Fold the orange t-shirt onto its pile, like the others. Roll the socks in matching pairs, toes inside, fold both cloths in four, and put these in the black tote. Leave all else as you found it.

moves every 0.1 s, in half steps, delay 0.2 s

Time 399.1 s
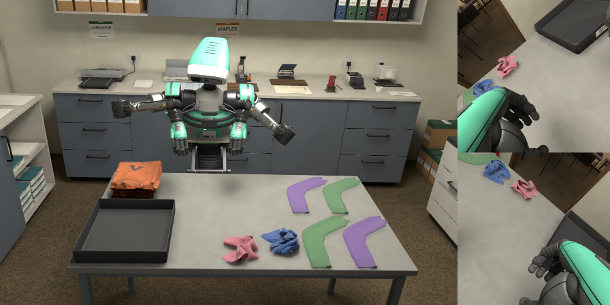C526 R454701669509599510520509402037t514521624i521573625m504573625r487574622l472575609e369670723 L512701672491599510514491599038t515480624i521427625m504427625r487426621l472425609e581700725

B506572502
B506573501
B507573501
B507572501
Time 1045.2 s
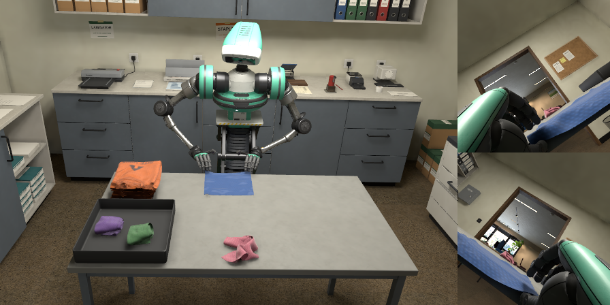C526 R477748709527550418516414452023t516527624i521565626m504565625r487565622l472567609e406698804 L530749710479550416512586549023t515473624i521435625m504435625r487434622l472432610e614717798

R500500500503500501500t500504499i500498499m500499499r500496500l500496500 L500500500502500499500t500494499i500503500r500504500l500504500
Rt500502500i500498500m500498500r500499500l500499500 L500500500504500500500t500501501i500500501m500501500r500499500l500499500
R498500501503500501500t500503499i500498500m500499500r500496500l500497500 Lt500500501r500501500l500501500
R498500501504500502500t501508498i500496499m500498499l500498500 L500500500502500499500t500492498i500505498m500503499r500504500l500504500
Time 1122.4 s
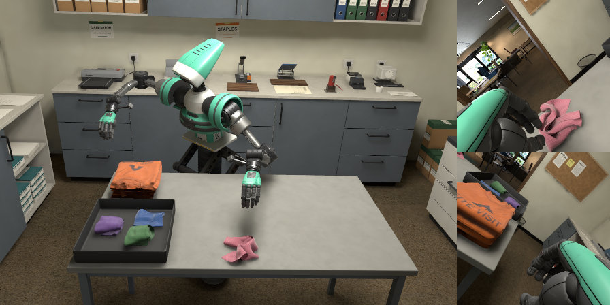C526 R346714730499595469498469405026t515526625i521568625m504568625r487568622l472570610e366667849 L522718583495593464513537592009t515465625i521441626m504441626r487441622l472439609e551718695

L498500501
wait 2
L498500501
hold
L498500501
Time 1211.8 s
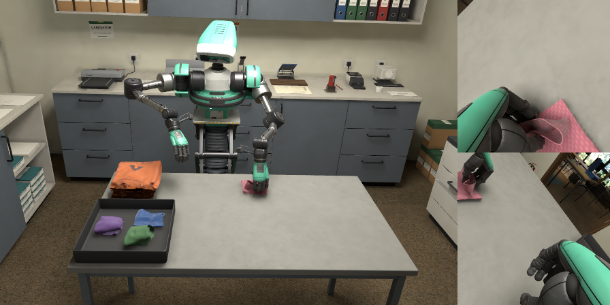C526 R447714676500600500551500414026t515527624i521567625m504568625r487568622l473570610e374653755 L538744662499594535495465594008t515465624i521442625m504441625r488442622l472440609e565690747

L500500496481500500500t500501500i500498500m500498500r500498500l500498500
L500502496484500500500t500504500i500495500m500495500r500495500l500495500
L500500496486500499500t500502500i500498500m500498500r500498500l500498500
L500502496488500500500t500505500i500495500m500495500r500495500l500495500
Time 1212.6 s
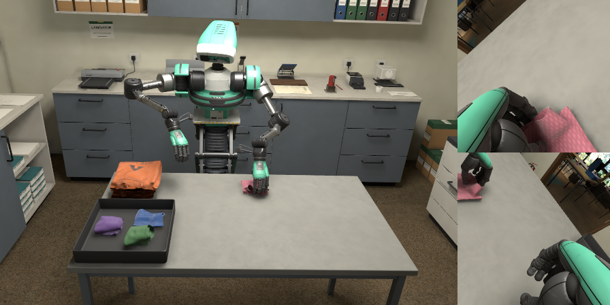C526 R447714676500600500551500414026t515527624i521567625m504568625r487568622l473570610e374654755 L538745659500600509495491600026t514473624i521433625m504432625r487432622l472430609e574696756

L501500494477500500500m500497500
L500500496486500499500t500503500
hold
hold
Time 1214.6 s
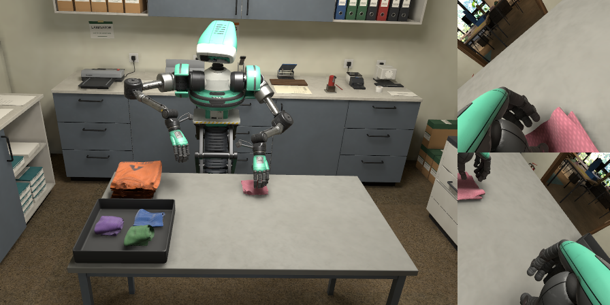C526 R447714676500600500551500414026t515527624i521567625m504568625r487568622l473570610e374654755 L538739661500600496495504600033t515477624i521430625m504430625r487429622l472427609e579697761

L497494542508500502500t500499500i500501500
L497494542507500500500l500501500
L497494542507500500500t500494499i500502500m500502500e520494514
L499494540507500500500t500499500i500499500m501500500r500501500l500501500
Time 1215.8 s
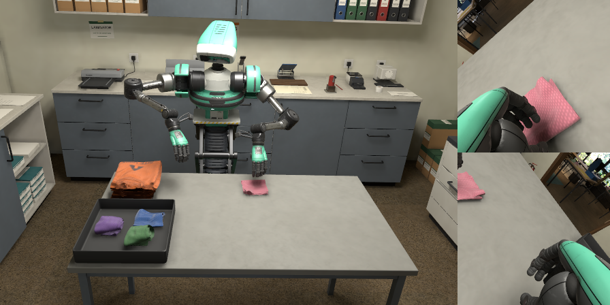C526 R447714676500600500551500414026t515527624i521567625m504568625r487568622l473570610e374654755 L537736682499600509495491599028t515475624i521432625m504431625r488431621l472429610e588696770

L500508493509502499500
L501512490510500501500
L502512487510500501500i500499500m500499500r500499500
L501512490512500500500
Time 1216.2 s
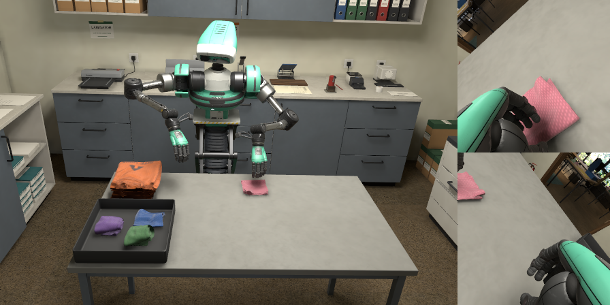C526 R447714676500600500551500414026t515527624i521567625m504568625r487568622l473570610e374654755 L537737681500599513496487599028t515475624i521432625m504431625r488431621l472429610e586696767

L501510490510500501500
L499510491510500501500
L501510490510500501500t500501500l500499500
L501510490510500501500
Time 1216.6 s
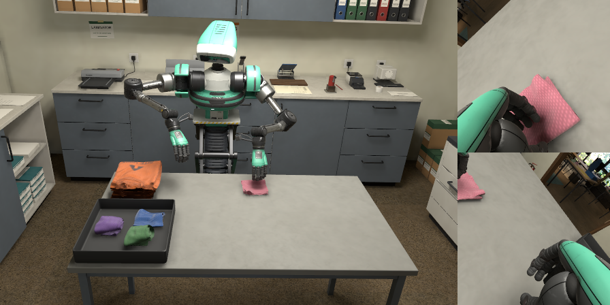C526 R447714676500600500551500414026t515527624i521567625m504568625r487568622l473570610e374654755 L537739679499598521496479598029t515475624i521431625m504431625r488430622l472429610e583696764

L499510491509500499500
L499512494507500500500
L501512497506500501500
L501512502504500500500
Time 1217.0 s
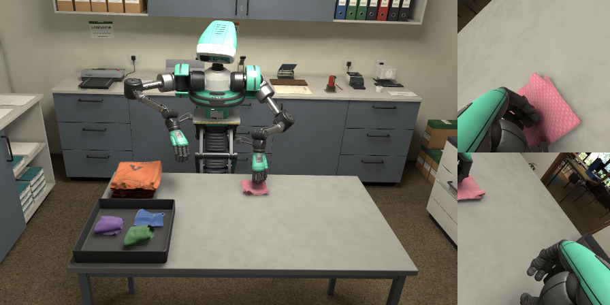C526 R447714676500600500551500414026t515527624i521567625m504568625r487568622l473570610e374654755 L537742678499596528496472596030t515476624i521431625m504431625r488430622l472428610e580696760

L499510503504500500500
L499508506504500500500
L499504510504500500500
L499500514
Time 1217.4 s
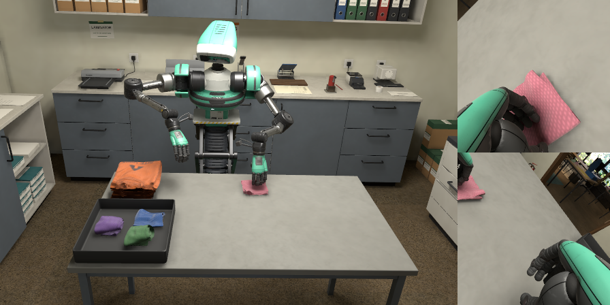C526 R447714676500600500551500414026t515527624i521567625m504568625r487568622l473570610e374654755 L537744678498595532496468595030t515476625i521431625m504431625r488430622l472428610e579696760

L501500513
L501500509
L499498503503500501500
L500498500
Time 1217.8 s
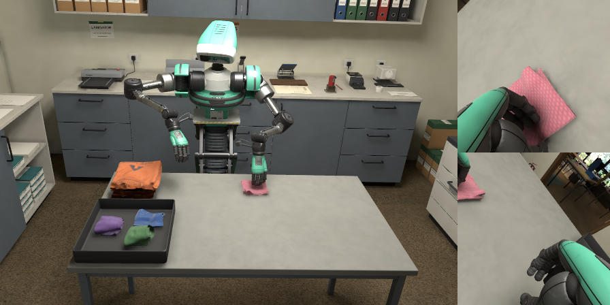C526 R447714676500600500551500414026t515527624i521567625m504568625r487568622l473570610e374654755 L537745680499594534496466594030t515476625i521431625m504431625r488430622l472428610e580697761

L500498500500500500500
L500500500
hold
L500500504
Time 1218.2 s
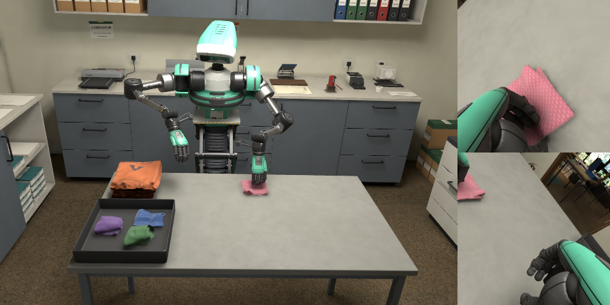C526 R447714676500600500551500414026t515527624i521567625m504568625r487568622l473570610e374654755 L537745681498594534496466594030t515476625i521431625m504431625r488430622l472428610e580697761

L500498507i500499500m500499500r500499500
L499500510
L500500512503500501500
L500500512
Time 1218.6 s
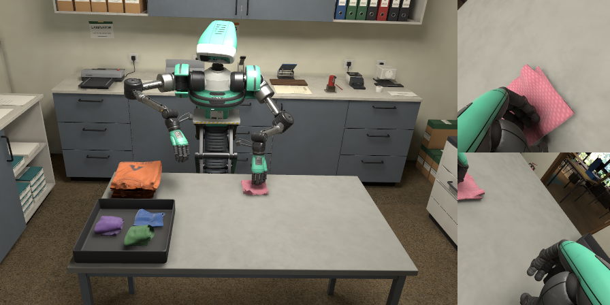C526 R447714676500600500551500414026t515527624i521567625m504568625r487568622l473570610e374654755 L537745681498594534496466594031t515476624i521431625m504430625r488430622l472428610e580697761

L499500510
hold
hold
hold
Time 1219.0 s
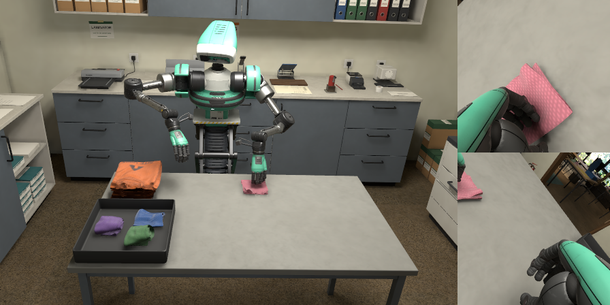C526 R447714676500600500551500414026t515527624i521567625m504568625r487568622l473570610e374654755 L537745684498594535496465593031t515476624i521430625m504430625r487429622l472428610e581697763

hold
hold
L500498500
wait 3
L498504501494500499500m500501500r500501500
L498508504490500499500
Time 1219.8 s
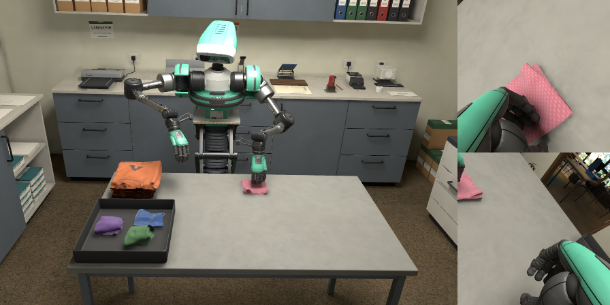C526 R447714676500600500551500414026t515527624i521567625m504568625r487568622l473570610e374654755 L537745684498594535496465593031t515476624i521430625m504430625r487429622l472428610e581697762

L500508516493500500500
L500504526
L498502532
L499502533
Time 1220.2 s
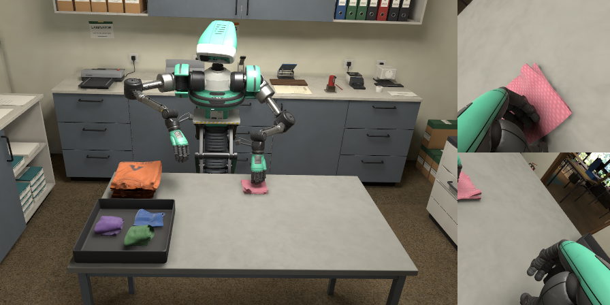C526 R447714676500600500551500414026t515527624i521567625m504568625r487568622l473570610e374654755 L537746686498595530496470595031t515476624i521430625m504431625r488430622l472428610e583698766

L499502533
L498502532
L498500532i500500501m501499500e518494517
L499502533
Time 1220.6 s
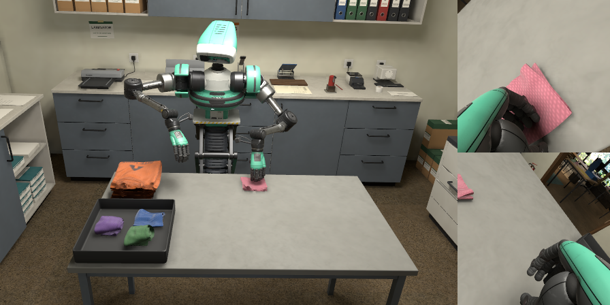C526 R447714676500600500551500414026t515527624i521567625m504568625r487568622l473570610e374654755 L537746692498595530496470595030t515476624i521430625m504431625r488430622l472428610e586699769

L499502533
L498502532
L498502532m499500500
L498502532i500499500
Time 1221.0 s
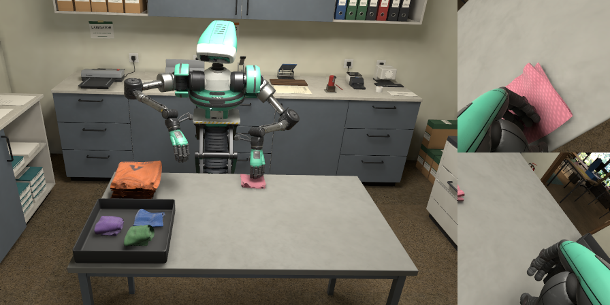C526 R447714676500600500551500414026t515527624i521567625m504568625r487568622l473570610e374654755 L536746699499595530496470595030t515476624i521431626m505430625r488430622l472428610e590698773

L499502533
L499502533
L500502531i500499499
L499502529
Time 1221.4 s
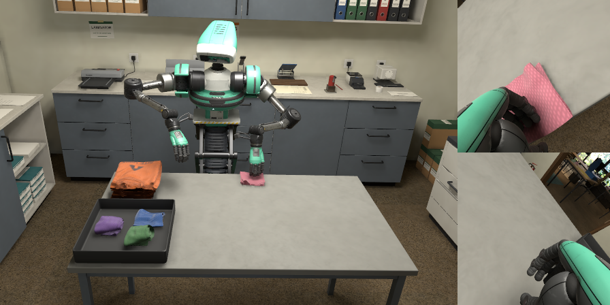C526 R447714676500600500551500414026t515527624i521567625m504568625r487568622l473570610e374654755 L536746706498595530496470595031t515476624i521431626m504430625r488430622l472428610e593697777

L500502519
Li500499500
Lm501500500
Li500499501
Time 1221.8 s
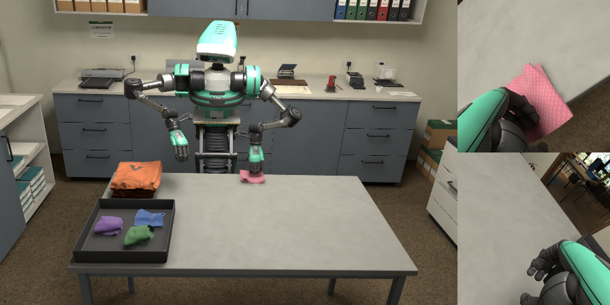C526 R447714676500600500551500414026t515527624i521567625m504568625r487568622l473570610e374654755 L536746710499595530496470595030t515476624i521431625m504430625r488430622l472428610e595697781

L500500500497500499500t500502500i500497501m501499500r500498500l500499500
L500502504487500498500
L499504510477498500500t500503500i500495501m500497501r500497500l500497500
L500506512473498498500i500494501
L500506512473500498500t500502500i500494500m499497500r500498500
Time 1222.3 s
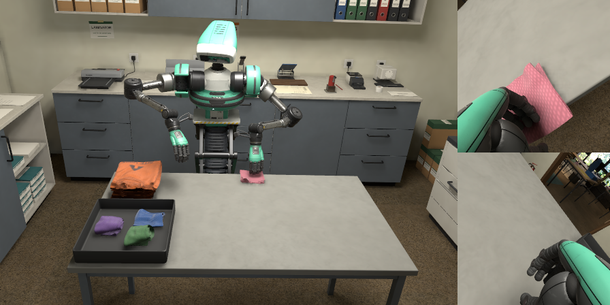C526 R447714676500600500551500414026t515527624i521567625m504568625r487568622l473570610e374654755 L536746710499596527496473596032t515477624i521430625m505430625r487429622l472427610e596696782

L499506510474500500500t500502500i500493500m499496500r500498500l500498500
L501508509476500499500i500494500m499496500
L500508507476500499500i500495500
L499508506474500500500i500497500
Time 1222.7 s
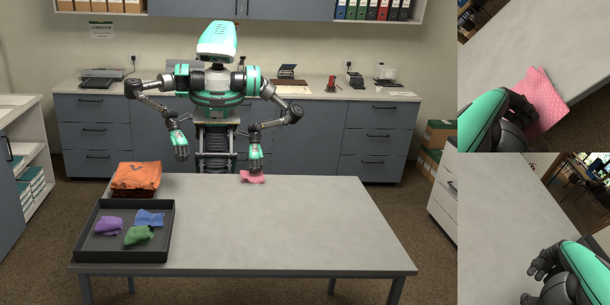C526 R447714676500600500551500414026t515527624i521567625m504568625r487568622l473570610e374654755 L536747712500600505495495600040t515480624i521425625m504426625r487426622l472424610e600695791

L500508504473500498500
L500508504473500498500t500501500i500501500m500498500r500499500l500499500
L500508504473500498500i500503500
L500510504472500501500t500502500r500498500l500498500e503500524
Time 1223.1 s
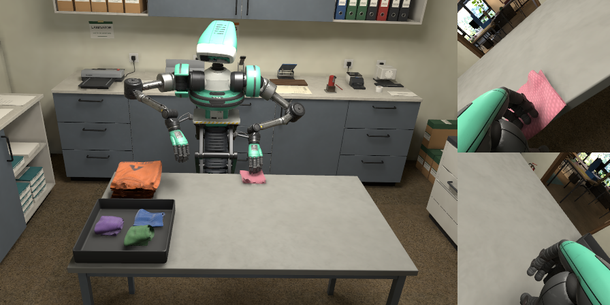C526 R447714676500600500551500414026t515527624i521567625m504568625r487568622l473570610e374654755 L536748712501599488495512599043t515480624i521421625m504424625r487425622l472423610e601694796

L500510504474500500500r500499500e501502521
L500508504476500499500t500502500i500499500m501498500r500498500l501498500
L500508504476500499500
L499510503476500499500t500499500i500502500m500501500r500501500l500501500
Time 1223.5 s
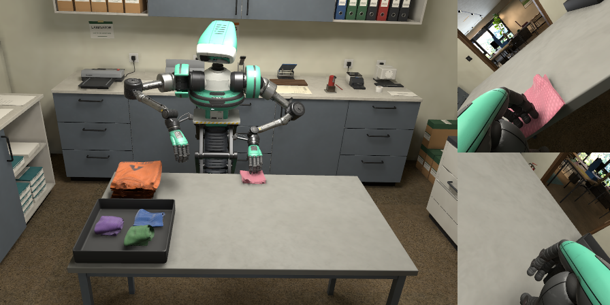C526 R447714676500600500551500414026t515527624i521567625m504568625r487568622l473570610e374654755 L536750713501595468496532595044t515482624i521424625m504423625r487424622l472422610e602694801

L498506501480500498500t501495500m500501500r500505500l500505500
L499504498484500500500t500497500i500502500m500502500r500502500l500500499
L501502497486500499500m500500501r500503500l500503500
L502502496486498499500t500492499i500505500m500503500r500503500l500504500
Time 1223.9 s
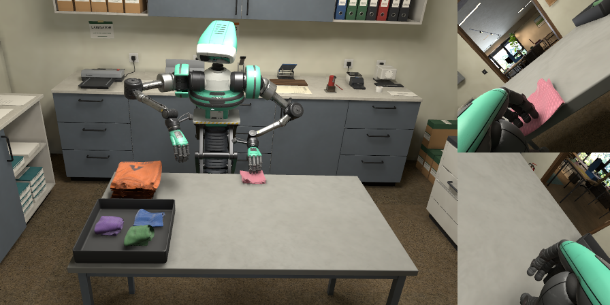C526 R447714676500600500551500414026t515527624i521567625m504568625r487568622l473570610e374654755 L536751712502588453496547588043t515481624i521424625m504423625r487424622l472423610e601697805

L502502496483498499500t500498500i500502500m500502500r500502500l500502500
L501504497481500500500t500497500i500505500m500506500r500503500l500503500
L499504498480500498500m500505500l500502500
L501502497480500498500t500498500i500505500m500505500r500504500l500504500
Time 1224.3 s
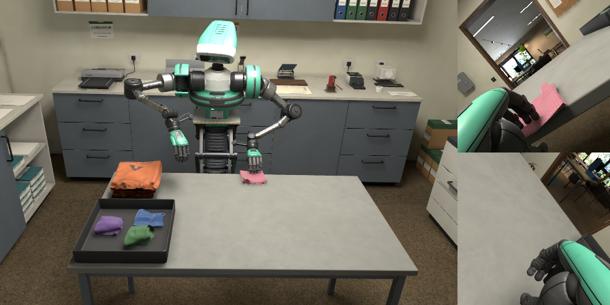C526 R447714676500600500551500414026t515527624i521567625m504568625r487568622l473570610e374654755 L536751711503581441496559581034t515476624i521428625m504425625r487428622l473426609e599700808

L501504497478500499500t500497500i500502500m500501500r500505500l500505500
L501504497476500499500t501490498i500505499m500502499r500505500l500505500
L501506497473500498500t500501500i500501500m500501500r500502500l500502500
L501504497474500500500t500494498i500505499m500503499r500503500l500503500
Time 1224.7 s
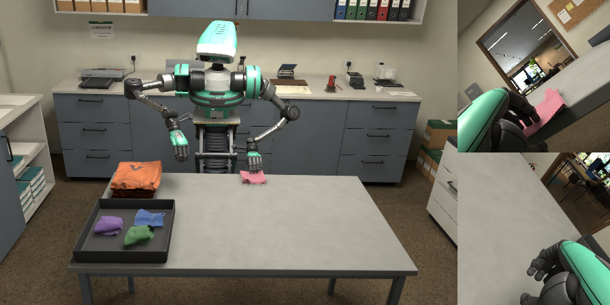C526 R447714676500600500551500414026t515527624i521567625m504568625r487568622l473570610e374654755 L536752710503571429497571570028t515474624i521432625m504430625r487433622l472431609e596703810

L500498496486500499500t499502501i500501500m500501500r500502500l500502500
L500492496497500499500t500498501i500504500m500504500r500505500l500504500
L501490497506500501500l500503500e507492493
L501490497507500500500t500496500i500504500m500504500
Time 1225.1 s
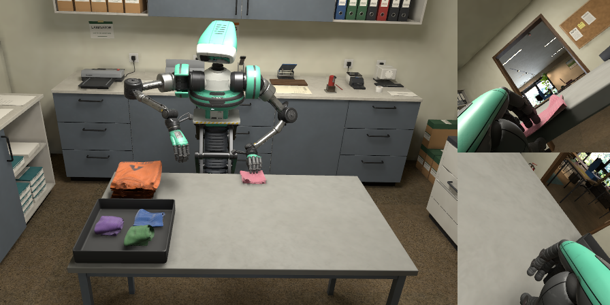C526 R447714676500600500551500414026t515527624i521567625m504568625r487568622l473570610e374654755 L536751709503560420497580560021t515469623i521435625m504432625r487436622l472434609e594705810

Li500503500m500504500
L500498500503500501500m500504500
Lt500495499i500502500m500501500r500502500l500503500
Lt501488496i500506498m500502499r500503500l500504500
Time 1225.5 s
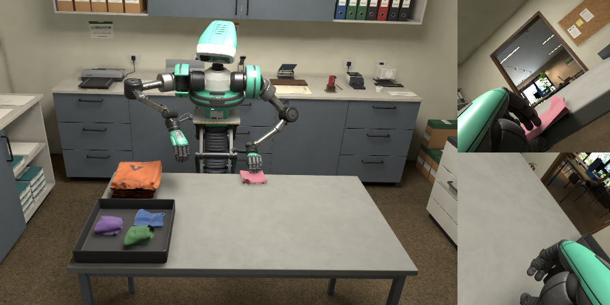C526 R447714676500600500551500414026t515527624i521567625m504568625r487568622l473570610e374654755 L536750709503563422497578563014t515467624i521439625m504437625r487440622l472437609e595704809

Lt502484495i500508498m500503499r500503500
Lt501489496i500506498
Lt501493498r500502500
Lt500496499i499505499m500501500l500501500
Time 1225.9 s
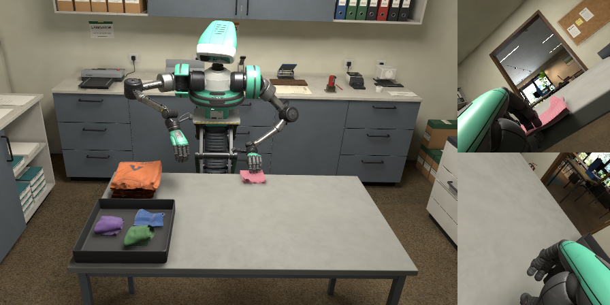C526 R447714676500600500551500414026t515527624i521567625m504568625r487568622l473570610e374654755 L536750709503563422497578563003t516459622i521441625m504439624r487442622l472441609e595704809

hold
L500498500497500499500t501489496i499508497m500503499r500502499l500501500
L501496502t501489496i500508497r500503499l500502500
L501498502497500499500t501491497i500507498
Lt501493497
Lt501494498i500507498
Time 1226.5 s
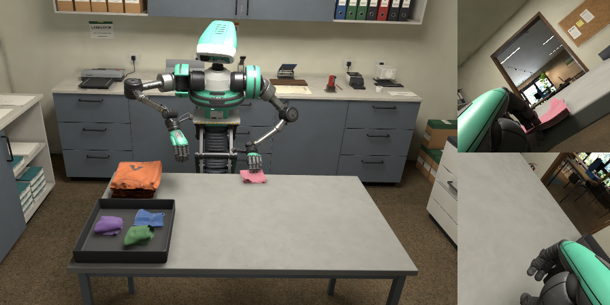C526 R447714676500600500551500414026t515527624i521567625m504568625r487568622l473570610e374654755 L536749709503562421497579562002t516458622i521441625m504440625r487443622l472443609e595704810

Li500506498
hold
Lt501489496i499508497m500503499
Lt501486495i499510497m500504499
Lt502481492i499513495m500506498
Lt503478490i499515494m500507497
Lt503477488i499517493m500508497r500503500l500501500
Lt503476488
hold
Lr501503499
Li501518493l500501500
hold
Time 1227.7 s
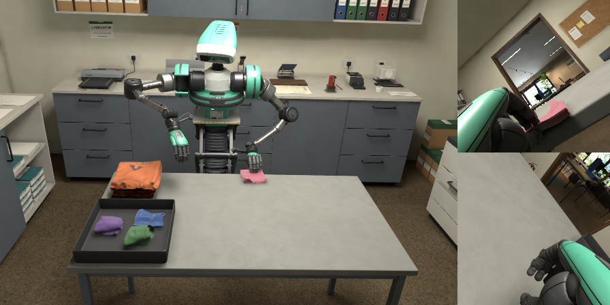C526 R447714676500600500551500414026t515527624i521567625m504568625r487568622l473570610e374654755 L536749709504561421498579561000t515457622i519441625m503442625r487444622l472444609e595704810

hold
R498498501 L501494497506498501500m501508497r500503499
R495494503 L500484496510498501500t502476488
R491490508 L500474493514500501500
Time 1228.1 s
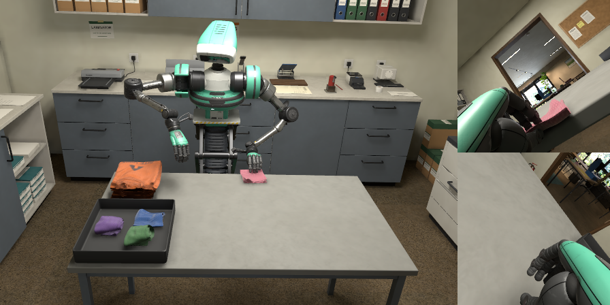C526 R447714676500600500551500414026t515527624i521567625m504568625r487568622l473570610e374654756 L536749709504562422497578562000t517457622i523442626m504442625r487445622l472445609e595704810

R490490511 L499464491520502502500
R487490510 L500458488522502501500t502476488i497518493r500501500
R487488513499498498500 L501458486522500501500
R483486515495496496500 L500454481522500501500r500501500l501501500
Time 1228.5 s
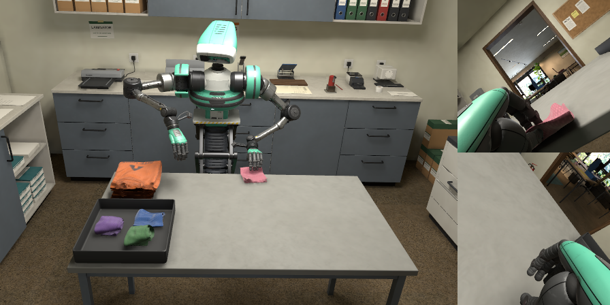C526 R445712678500600500551500414026t515527624i521567625m504568625r487568622l473570610e372653758 L536742707503572431497569572000t517456622i522442626m504443625r487447622l472445609e599699808

R482484516492494495500 L501450478522500501500t503475487i499519492
R482484516491492494500 L500448474522500501500
R482484516491492494500 L503448470523500503500
R482484516492492495500 L502450468523500503500
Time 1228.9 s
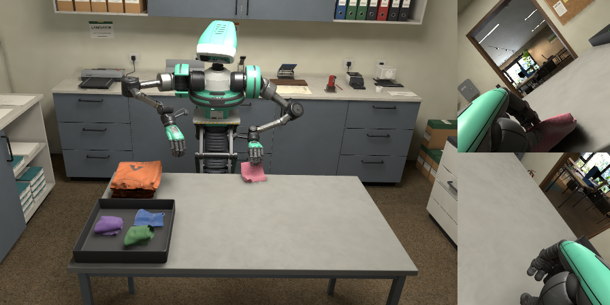C526 R442709682504600495555494417026t515527624i521567625m504568625r487568622l473570610e368653764 L536733703503582443496557582000t516456622i521441626m504443625r487448622l473446609e601695802

R483484518492492495500 L502450466523500503500e500486451
R482484516492494495500 L503452463520498502500e496492448
R482486516492494495500 L505454462517494501500m500507497e488498449
R483486515494494494500 L508456463515492502500e484504451
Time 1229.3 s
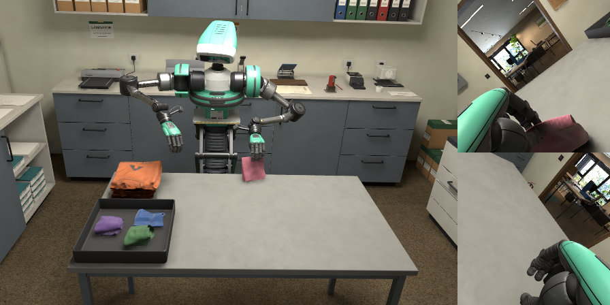C526 R439706684507599490559487420026t515527624i521567625m504568625r487568622l473570610e365654770 L537723697502590456495544590000t516456622i521442626m504443625r487448622l473446609e602693795

R483486515494494494500 L515456460514490503500
R483488515495494496500 L523460458514488503500
R483484515494494494500 L530456453511488503500
R483486515494494494500 L533460451511488503500
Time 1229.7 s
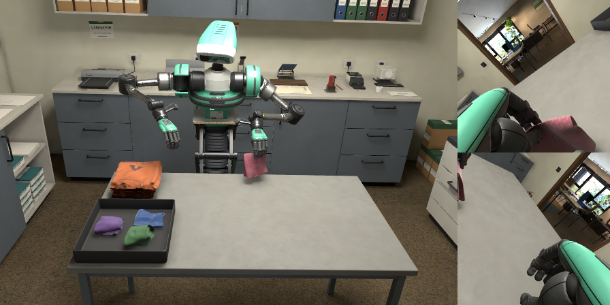C526 R435703688512598485562481424026t515527624i521567625m504568625r487568622l473570610e361654779 L540713687503595468487532594000t516456622i521442626m504443625r487448622l473446609e598693782

R485488514495494496500 L540460450513488502500
R485486514495494496500 L545460447513488502500
R485486514494494494500 L548460445511488503500
R485488514494494494500 L553462444511488503500
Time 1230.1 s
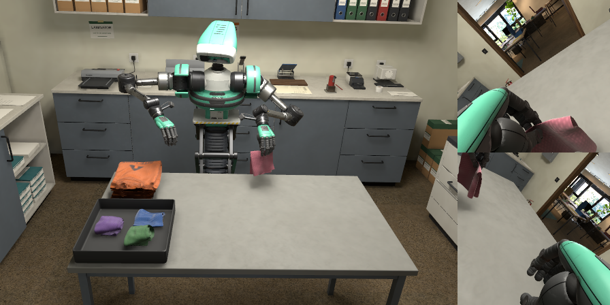C526 R432700690516597481564476427026t515527624i521567625m504568625r487568622l473570610e360654784 L547706678504597476480524595000t516456622i521442626m504443625r487448622l473446609e595692775

R487488513497496495500 L554466443510490501500
R487490510497496495500 L544472454507492500500
R491494505 L531480467506494501500
R495496503499498498500 L516490483503496501500
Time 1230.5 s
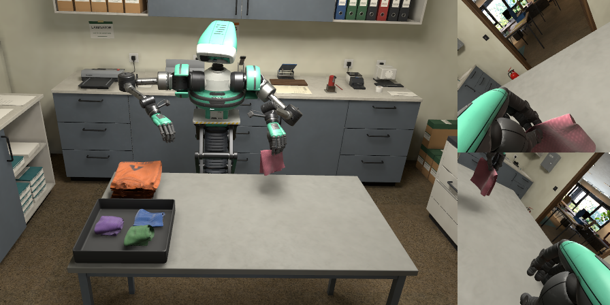C526 R429697693521595478566470431026t515527624i521567625m504568625r487568622l473570610e358655791 L559698666504599485471515595000t516456622i521442626m504443625r487448622l473446609e590687763

R499498503
hold
hold
hold
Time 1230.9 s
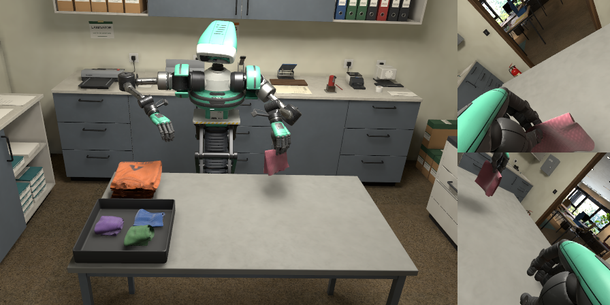C526 R428697694522595478566469432026t515527624i521567625m504568625r487568622l473570610e358655792 L561697663504599487469514594000t516456622i521442626m504443625r487448622l473446609e589686762

hold
hold
hold
hold
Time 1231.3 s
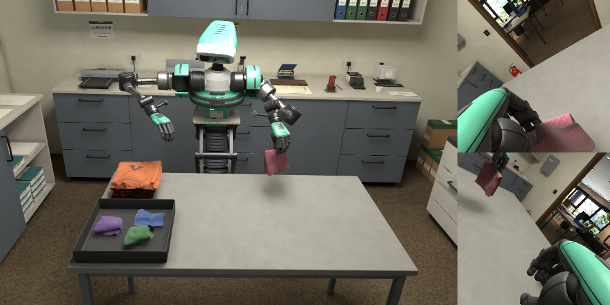C526 R428697694522595478566469432026t515527624i521567625m504568625r487568622l473570610e358655792 L561697663504599487469514594000t516456622i521442626m504443625r487448622l473446609e590686762

hold
B502496498
B507489493
B513480487
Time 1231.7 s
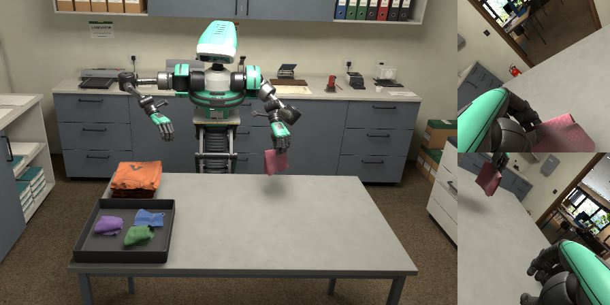C526 R428697694522595478566469432026t515527624i521567625m504568625r487568622l473570610e358655792 L561697663504599487469514594000t516456622i521442626m504443625r487448622l473446609e590686762

B518472482
B522464478
B526457474
R496500500500500500500 B529451470
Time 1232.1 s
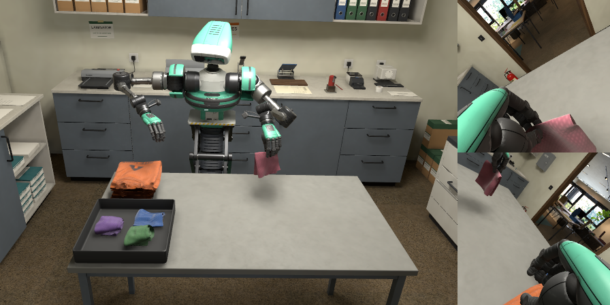C526 R411697689520595477562469428026t515527624i521567625m504568625r487568622l473570610e345655791 L542697652503599486474514596000t516456622i521442626m504443625r487448622l473446609e575686749

B531447467
B533444465
R497500499 B534441464
B535440464
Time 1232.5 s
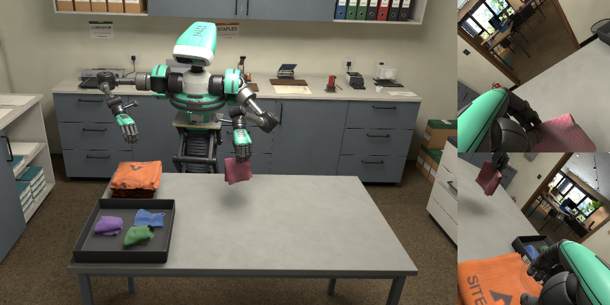C526 R382697684518595475556469423026t515527624i521567625m504568625r487568622l473570610e328655790 L509697636502599486482514597000t516456622i521442626m504443625r487448622l473446609e555686733

B535442464
B533444465
B531447467
B529452471
